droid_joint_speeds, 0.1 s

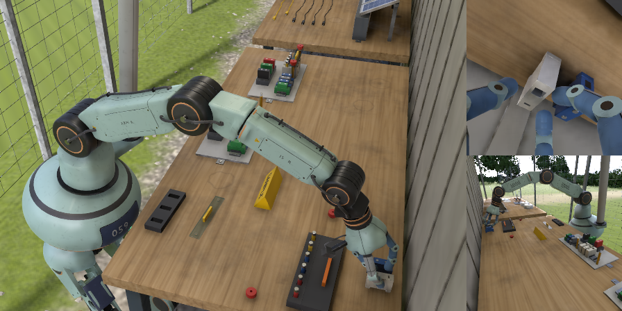R joints -9 49 54 5 41 -105, 736 142 48, 42 15 -90, -35 94 -1, 32, tips 0 -38 147, 15 9 147, -15 8 146. Torso joints 228. Base. Camera 895 -664 935, -46 65 -60, 82 57 0

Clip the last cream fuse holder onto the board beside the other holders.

[0.00, 0.05, 0.01, 0.01, -0.06, -0.01, 0.77, 0.000, 0.000, 0.000, 0.000, 0.000, 0.000, 0.000, 0.000, 0.000, 0.000, 0.000, 0.000, 0.00]
